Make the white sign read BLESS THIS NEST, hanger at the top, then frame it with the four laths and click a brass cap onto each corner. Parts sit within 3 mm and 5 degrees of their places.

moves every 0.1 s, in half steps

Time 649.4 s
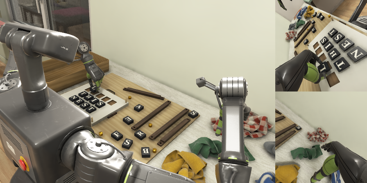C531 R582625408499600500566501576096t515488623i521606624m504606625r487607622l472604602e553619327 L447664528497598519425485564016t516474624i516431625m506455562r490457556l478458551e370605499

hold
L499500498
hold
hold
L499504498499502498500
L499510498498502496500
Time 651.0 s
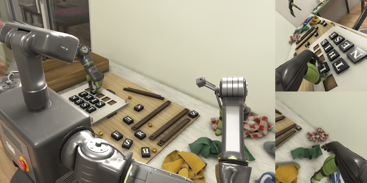C531 R582625408499600500566501576096t515488623i521606624m504606625r487607622l472604602e553619327 L447668527503600500425502566021t516478624i515428625m506455562r490457556l478458551e374610500

L497488499
L499476498t501501500
L505464491500502500500t500502500m500501505r500501502l501502502
L512458479500504500500t500506500i500495500m500501506r500502506l501502506
L533470449500510500500t499509500i500491500m500500506r500501504l500501504e509480500
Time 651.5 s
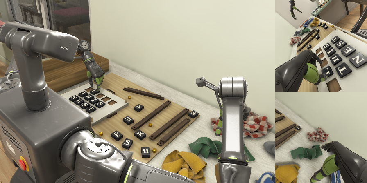C531 R582625408499600500566501576096t515488623i521606624m504606625r487607622l472604602e553619327 L449661524503600500427502568026t516481624i515425625m506456567r490459560l479460555e373608500

L551488420500516500500m500500506r500501503l500501503e517484503
L557498406500520500500m500500505r500502504l500500502e525492506
L557498406500520500500t500502500m500501504e532492507
L557498406500518500500l500500502e541488507
L558498408500518500500m500500501r500500502l500500502
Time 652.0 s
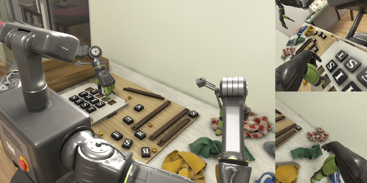C531 R582625408499600500566501576096t515488623i521606624m504606625r487607622l472604602e553619327 L465661499502600500440501580035t515488624i515419625m506457573r490461564l478461558e381604501

L557498406500518500500m500500501
L557498406500518500500r500499501
L556498409499520498500l501500501e570488502
L558498408499520498500e577488499
L558498408500518500500e580492495
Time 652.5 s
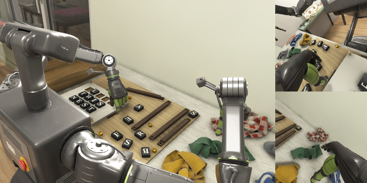C531 R582625408499600500566501576096t515488623i521606624m504606625r487607622l472604602e553619327 L482661474501600500456500590035t515488624i515419625m506456574r490460566l479461560e398602502

L555500407500518500500e580494491
L556498409499518498500e583492484
L556498409499518498500e587494478
L556498409499520498500e591498472
L556498409500520500500e592500465
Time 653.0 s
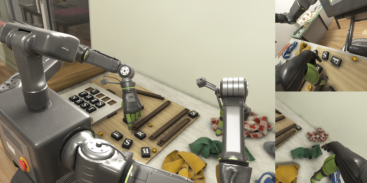C531 R582625408499600500566501576096t515488623i521606624m504606625r487607622l472604602e553619327 L498661448501600500473500596035t515488624i515419625m506456574r490460566l479461560e422600497

L556498409500518500500e593504458
L555498407499518498500e589504451
L556498409499518498500e590506442
L553500412501518497500
L539508433501514497500
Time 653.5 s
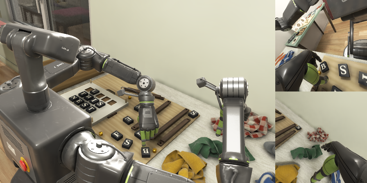C531 R582625408499600500566501576096t515488623i521606624m504606625r487607622l472604602e553619328 L514661424501600500490500599035t515488624i515419625m506456574r490460566l479461560e447601483

L524518457499510498500
L511518481e520530486
L500514496e506528499
hold
hold
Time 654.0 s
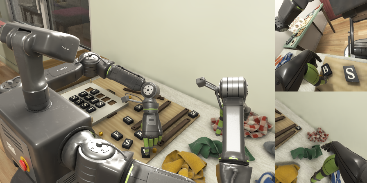C531 R582625408499600500566501576096t515488623i521606624m504606625r487607622l472604602e553619328 L516665420501600499493501600035t515488624i515419625m506456574r490460566l479461560e452607479

L497498499
hold
L498500501
L498506501
L500514500503500501500e505518496
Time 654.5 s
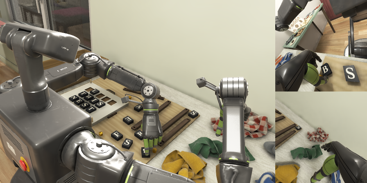C531 R582625408499600500566501576096t515488623i521606624m504606625r487607622l472604602e553619327 L517666420501600500493500600035t515488624i515419625m506456574r490460566l479461560e452608479

Re501500502 L500522500e507532497
L497526499t500494500i500506500e503544501
L498518501t500498500i500502500e503532501
L498512501t500493500i500507500m500500499r500500499l500500499e502520499
Lt500496500m499500500r499500500l500501500e501510497
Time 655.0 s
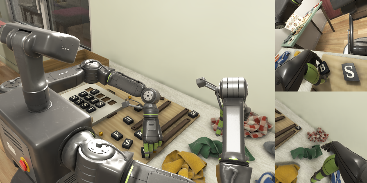C531 R582626408499600500566501576096t515488623i521606624m504606625r487607622l472604602e553619328 L517672420501600501493499600028t515483624i515424625m506456574r490460565l479461559e453616479

Li500505500
L497496499t500496500i500505500m500500501r500500501l500500501
Lm501500500
Lt501491498i501509498m501500497r500500497l500499498
L497488499t501486497i502514497l501500497
L497474499m500500497l501500497
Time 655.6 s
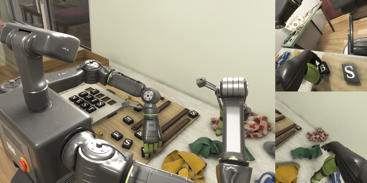C531 R582625408499600500566501576096t515488623i521606624m504606625r487607622l472604602e553619328 L517671420501600501493499600024t515481624i516428625m507457572r490460564l479461558e453616479

L498458501t501485497i501514497m500500497r500500497l501499497
L494448505500498500500m500500497l501500497
L482456522500488500500m500500497r500500497l500500498
L467474542502476499500m500500497r500500497l500500498e450474544
L458488556501466497500e434470552
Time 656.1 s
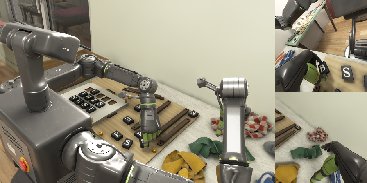C531 R582625408499600500566501576096t515488623i521606624m504606625r487607622l472604602e553618327 L513661425501600501483499599023t515480624i515428625m507456567r490460560l479460554e447610484

L454496562501462497500m500500497r500499497l500499498
L452500563502462499500
L455496564504462498500
L454500562504462498500m500499498r500499499l500499499
L452500563502464499500e421476529
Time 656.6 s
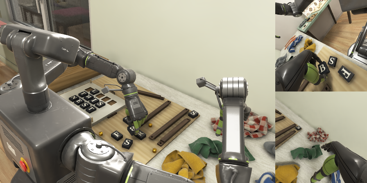C531 R582625408499600500566501576096t515488623i521606624m504606625r487607622l472604602e553619328 L502661442502600504449498586023t515480624i515428625m507456564r490459557l478459552e425604497

L453498565502464499500
L453498565504462498500t500486497m500499499r500499499l500499499
L452500563504462500500
L455498564503462501500
L455498564503462501500e428484503
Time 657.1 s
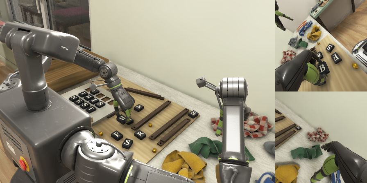C531 R582625408499600500566501576096t515488623i521606624m504606625r487607622l472604602e553619327 L489661460501600507422496563024t515480624i515428625m507455562r490458556l478458551e403599502

L454498562503462501500e431486500
L454496562504462500500e432488497
L453498565504462500500e433494494
L453498565503462501500e437498493
L455500564504462503500e441502493
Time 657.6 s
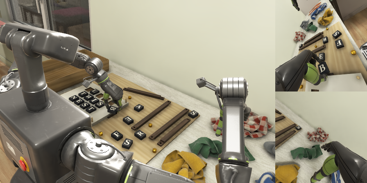C531 R582625408499600500566501576096t515488623i521606624m504606625r487607622l472604602e553619327 L477661478498600509405495531024t515480624i515428625m507455562r490458556l478458551e384597501

L455498564504464503500e446502490
L455498564504464503500e448504489
L455498564504462503500e450504488
L455498564504462503500
L455498564504462503500
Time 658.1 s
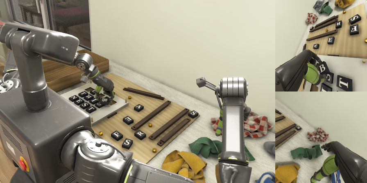C531 R582625408499600500566501576096t515488623i521606624m504606625r487607622l472604602e553619327 L465661495492599509400493495024t515480624i515428625m507455562r490458556l478458551e370599498

L455498564504462503500
L455498564504462503500
L455498564504462503500
L456498565502462504500
L455498564502462504500e478502491
